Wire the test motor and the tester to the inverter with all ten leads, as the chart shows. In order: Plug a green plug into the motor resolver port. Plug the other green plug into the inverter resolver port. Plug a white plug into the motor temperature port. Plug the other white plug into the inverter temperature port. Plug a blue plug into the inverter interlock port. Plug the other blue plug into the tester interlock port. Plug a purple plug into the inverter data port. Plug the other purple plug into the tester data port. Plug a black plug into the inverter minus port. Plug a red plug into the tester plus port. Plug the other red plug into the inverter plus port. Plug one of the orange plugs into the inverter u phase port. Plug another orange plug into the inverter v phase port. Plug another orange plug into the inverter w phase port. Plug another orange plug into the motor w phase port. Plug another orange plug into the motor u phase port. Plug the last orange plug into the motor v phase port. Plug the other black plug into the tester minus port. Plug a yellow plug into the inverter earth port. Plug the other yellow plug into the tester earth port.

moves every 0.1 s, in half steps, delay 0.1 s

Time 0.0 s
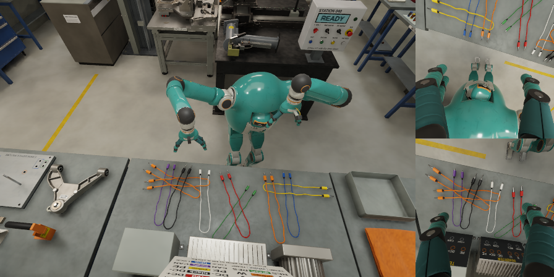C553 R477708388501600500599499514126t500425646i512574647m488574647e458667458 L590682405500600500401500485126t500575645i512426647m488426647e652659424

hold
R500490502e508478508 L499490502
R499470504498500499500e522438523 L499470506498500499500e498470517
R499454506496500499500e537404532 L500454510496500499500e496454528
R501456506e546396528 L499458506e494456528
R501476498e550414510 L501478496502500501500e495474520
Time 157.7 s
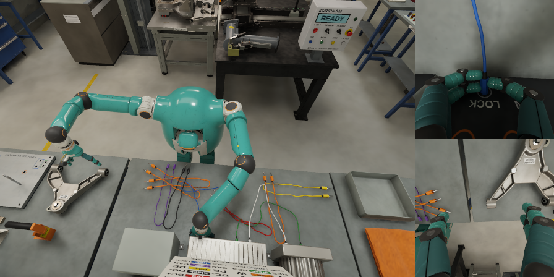C553 R342722376500600500400500510126t500425646i512574647m488574647e335683447 L491778298499599490599500489006t500512628i512489629m488489630e538692354

L500498500t500502500i500497500m500497500
L503486508t500503500i500496500m500496500
L504470520t500504501i500495500m500495500
L512448541t500504501i500495501
L524438562500506500500e556428519
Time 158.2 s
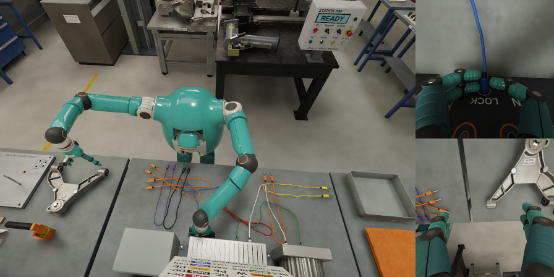C553 R342722376500600500400500510126t500425646i512574647m488574647e335683447 L491774300499599490599500489015t500517628i512485630m488484630e541688355

L539446577502532500500
L548464582504564500500
L544482568502588500500
L537492551502602500500
L534500543504606498500
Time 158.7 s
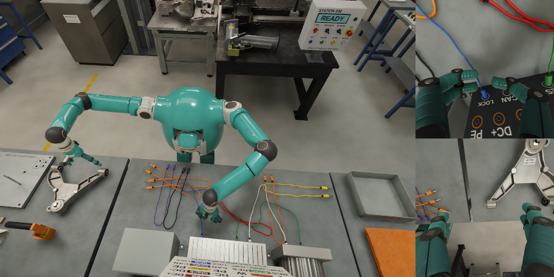C553 R342722376501600500400501510126t500425646i512574647m488574647e335683447 L501762319495599491587499450020t500519629i512482630m488482630e560675362

L534500541502606498500
L534502543502608498500e540502520
L534502543502608498500e536500521
L532502541500606498500e532502519
L532504541500606498500e532504519
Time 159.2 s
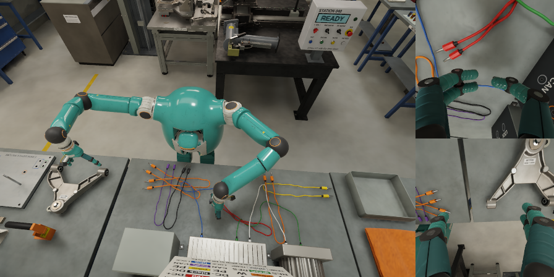C553 R342722376501600500400501510126t500425646i512574647m488574647e335683447 L510763331493600499504499400020t500519629i512482630m488482630e573676368

L532502541500608498500e532504519
L534502543500608500500e530502521
L534504543500608500500
L532502543498608500500
L532506543498606498500
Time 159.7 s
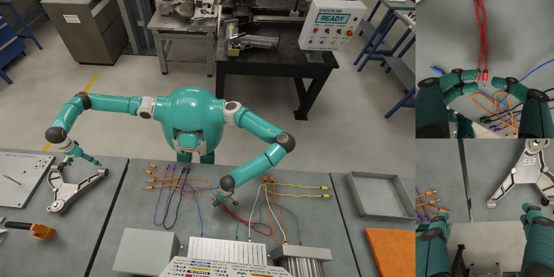C553 R342722376501600500400501510126t500425646i512574647m488574647e335682447 L519763343496600504418499443020t500519629i512482630m488482630e581677373

L532506543498606498500e526498524
L532506541498608500500e526496526
L532508541498608502500e527498528
L532514543500606502500e531502529
L530516543498606502500e527502530
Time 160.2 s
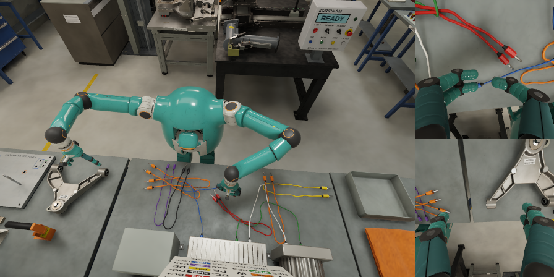C553 R342722376501600500400501510126t500425646i512574647m488574647e335682447 L528765354501600503408500539020t500519629i512482630m488482630e589677380

L528518544498606502500
L528522544498604502500
L530536547500590500500
L531544549500570500500
L524538540500540502500
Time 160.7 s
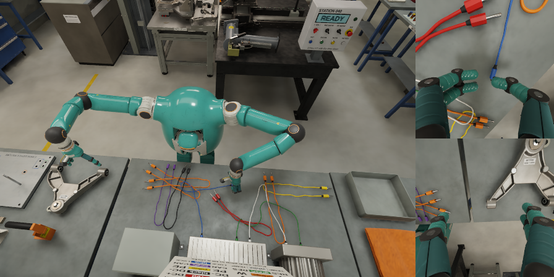C553 R342722376501600500400501510126t500425646i512574647m488574647e335683447 L536772367502600500478500598020t500519629i512482630m488482630e597679389

L515528529
L507516515
L502506504
L500502500
hold
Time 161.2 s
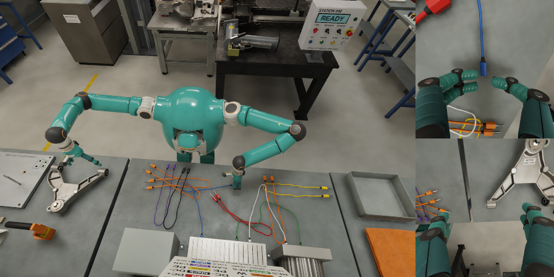C553 R342722376501600500400500510126t500425646i512574647m488574647e335683447 L540778373502600500496500600020t500519629i512482630m488482630e600682392

hold
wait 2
L496512498500494500500
L494526497500488498500
L494536497500486498500e486516473
L496536496500490500500
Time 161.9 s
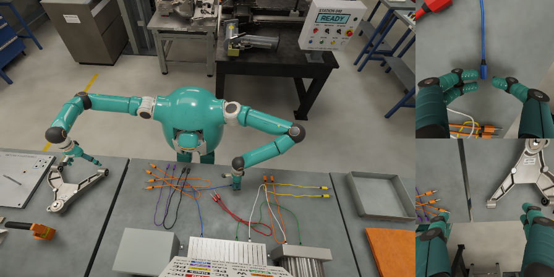C553 R342722376500600500400500510126t500425646i512574647m488574647e335683447 L539781373502600500491500600020t500519629i512482630m488482630e599684390

L498530498
L500522500
L500512502
hold
hold
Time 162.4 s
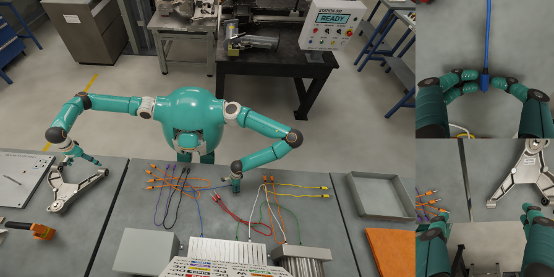C553 R342722376500600500400500510126t500425646i512574647m488574647e335683447 L538788372502600500487500599020t500519629i512482630m488482630e597687386

Lt500495501i500503501m500504501
L500502500t500494501i500504501
Lm500505500
Lt500496500i500505500m500505500
Lt500502500i500505500m500505500
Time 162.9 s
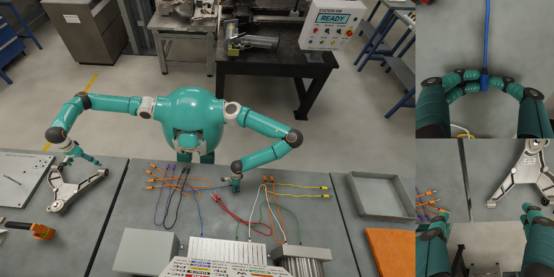C553 R342722376501600500400500510126t500425646i512574647m488574647e335683447 L538788372502600500487500599011t500514630i512485630m488486631e597687386

Lt500501499i500501500m500501500
Lt500497497i500502498m500502498
Lt500492495i500503497m500504497
Lt500492496i500504498m500505497
Lt500492496i500505498m500506497
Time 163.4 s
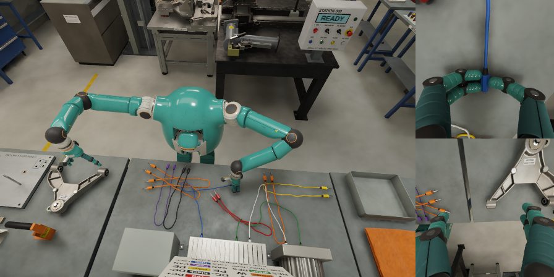C553 R342722376500600500400500510126t500425646i512574647m488574647e335683447 L538788372502600500487500599009t500513628i512487629m488488630e597687386

Lt500493497m500506498
Li500506498
hold
Lm500507497
hold
L500496500
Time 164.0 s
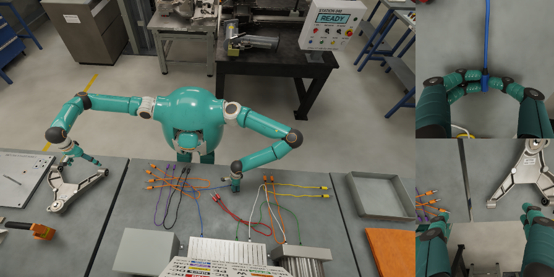C553 R342722376501600500400500510126t500425646i512574647m488574647e335683447 L538788372502600500487500599008t500513628i512487629m488488630e597687386

L500490500
L500476498
L500462496
L499450492500496500500
L499440490500492500500
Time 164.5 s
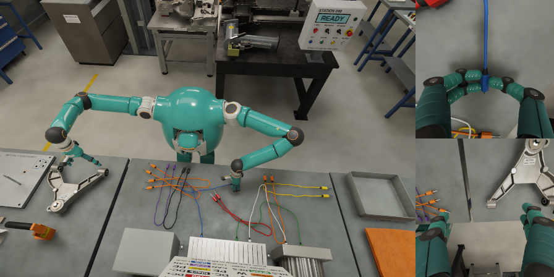C553 R342722376500600500400500510126t500425646i512574647m488574647e335683447 L538783372502600500487500599008t500513628i512487630m488488630e598685388

L497434490500478498500
L493430489498458498500
L482428484498432498500e492466503
L470428477498412496500e480468484
L451438470500400496500e462476459
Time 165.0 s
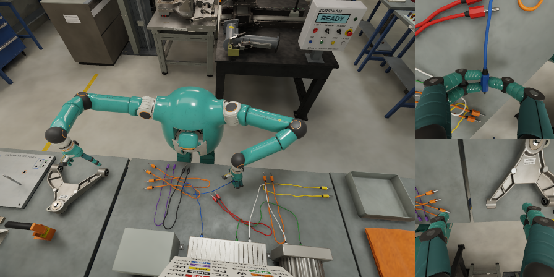C553 R342722376500600500400500510126t500425646i512574647m488574647e335683447 L536765369503600500456502590008t500513629i512488630m488488630e599676392

L435454466500394496500e442478439
L423478465499392494500e427486424
L417494465499392494500e419494423
L415506466499394494500e417500429
L417512465502394496500e418506439
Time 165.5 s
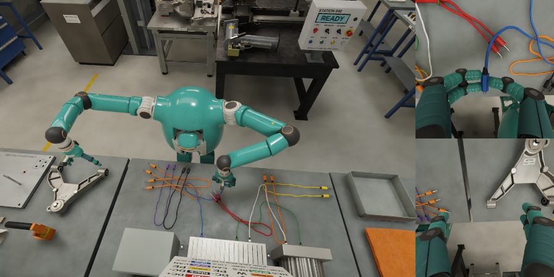C553 R342722376500600500400500510126t500425646i512574647m488574647e335683447 L518755360506600503401505513008t500513629i512488630m488488630e583671376

L415512466502392496500e421506449
L417514467502392496500e422510455
L417514467504392498500e426510464
L417514467504392498500
L417514465504394500500
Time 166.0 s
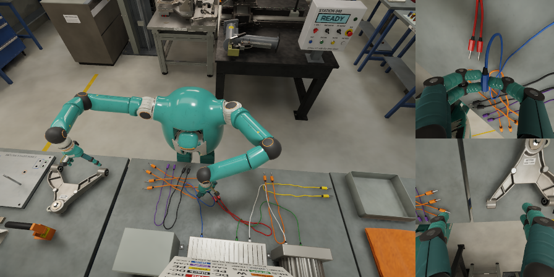C553 R342722376500600500400500510126t500425646i512574647m488574647e335683447 L495758351503599511436510424008t500513629i512488630m488488630e561673362

L417516467504394500500
L417514467502392500500
L417514467502392502500
L417514467502392504500
L419514465502392504500e435496496
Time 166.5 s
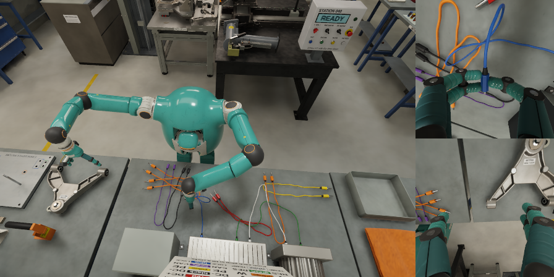C553 R342722376500600500400500510126t500425646i512574647m488574647e335682447 L472762342491599512530514405008t500513629i512488630m488488630e543677357

L420516463502392504500
L424520457500396504500
L428534438500406504500
L438544415498422504500
L459546403498454502500
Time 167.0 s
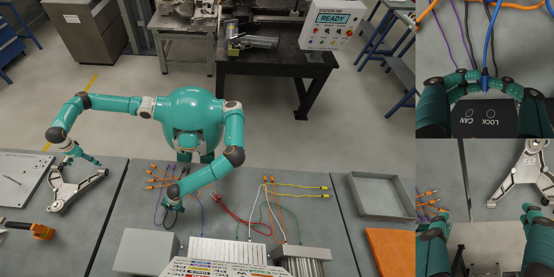C553 R342722376500600500400500510126t500425646i512574647m488574647e335682447 L450768329482598499594517471008t500513629i512488630m488488630e523679357

L479538405498484502500
L494524428
L500510454
L500502476
L499500490
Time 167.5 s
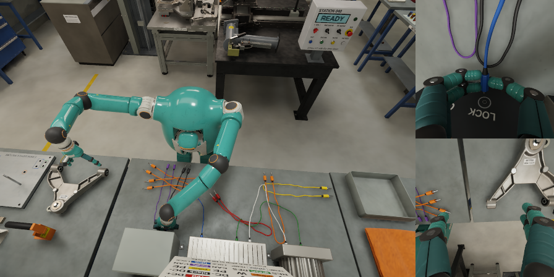C553 R342722376500600500400500510126t500425646i512574647m488574647e335682447 L445776309481598495598519491008t500513629i512488630m488488630e509695358

hold
hold
hold
hold
hold
L501500492500504500500
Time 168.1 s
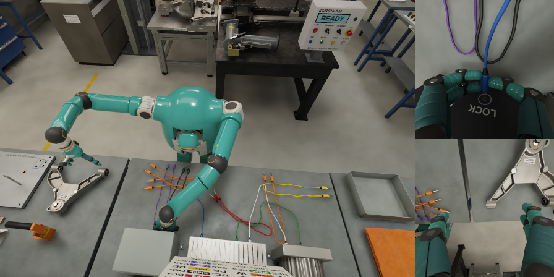C553 R342722376500600500400500510126t500425646i512574647m488574647e335682447 L445776307481598495598519490008t500513629i512488630m488488630e508696358

L503502486500508500500
L501502486
L499500488
L499498488
L499500486
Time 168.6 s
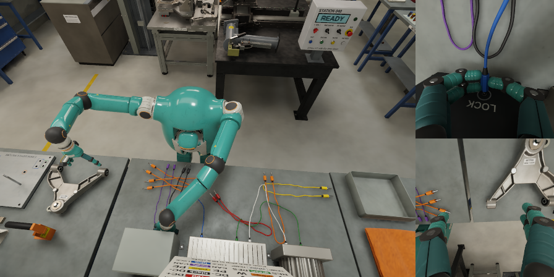C553 R342722376500600500400500510126t500425646i512574647m488574647e335682447 L445776304481598496597518487008t500513629i512488630m488488630e506699359

L499502488
L499500488498500500500
hold
hold
hold
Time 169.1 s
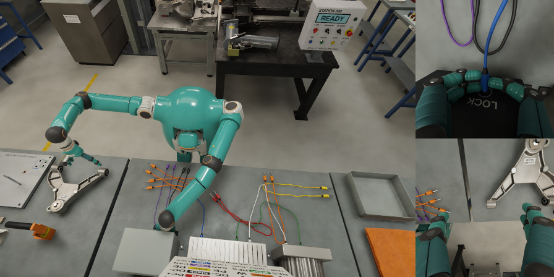C553 R342722376500600500400500510126t500425646i512574647m488574647e335682447 L444776303480598495597519487008t500513629i512488630m488489630e503701360

hold
L502500498t500496499i500503499m500503499
L502500500t500499500i500501500m500501500
Lt500501500i500499500m500499500
L500500502t500503500i500497500m500497500
L501498506498494500500t500504499i500496499m500496499
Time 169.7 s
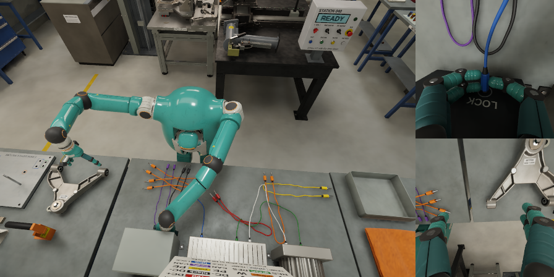C553 R342722376500600500400500510126t500425646i512574647m488574647e335682447 L445776302481598495597519487010t500514629i512487630m488488630e504700360

L503498512494490501500
L505498510m500497500
Li500499501
Lt500501501
Lm500499501
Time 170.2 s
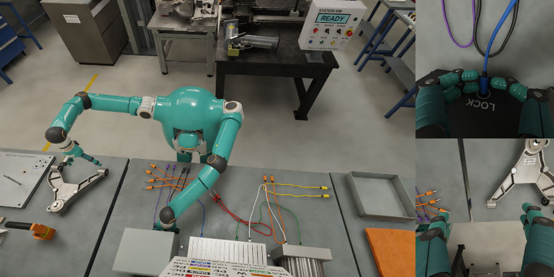C553 R342722376501600500400500510126t500425646i512574647m488574647e335682447 L445776304481598491598519490018t500518629i512483630m488483630e508696358

Lt500495501i500504500m500503501
L500502500i500505500m500504500
L500504500t500495500i500505500m500505500
Lt500496500i500505500m500505500
Lt500502500i500505500m500499500
Lt500499498i500502499m500503499
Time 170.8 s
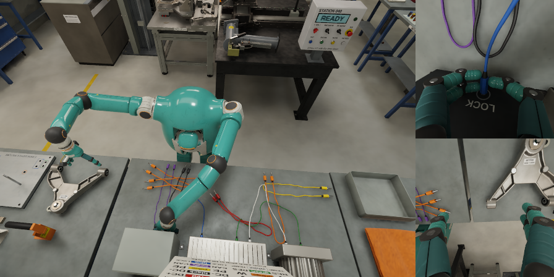C553 R342722376500600500400500510126t500425646i512574647m488574647e335682447 L445776304481598491598519490009t500514630i512488631m488486631e508696358

Lt500491493i500507495m500508495
L500500498t500484489i500511492m500514492
L500498496t500488493i500508495m500510494
L501496492t500489493i500509495m500512494
L501498486t500486492i500512494m500514493
